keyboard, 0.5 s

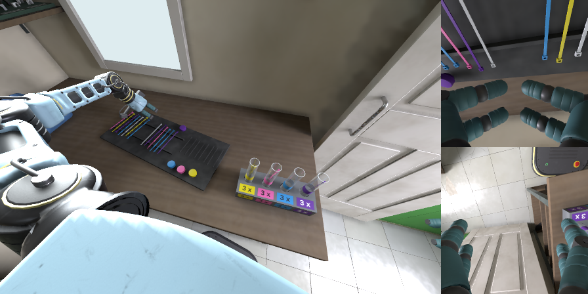R 466 314 5, 0 100 0, -90 0 44, 112, tips 19 -66 131, 19 66 131, -19 66 131, -19 -66 131. L -336 490 568, 29 91 31, -79 5 62, 13, tips 19 15 109, 19 -15 109, -19 -15 109, -19 14 109. Base. Head 26 53. Camera 565, 0 80 59, 100 0 0

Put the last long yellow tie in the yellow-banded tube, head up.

L> a36 f15 w27 i2 q7
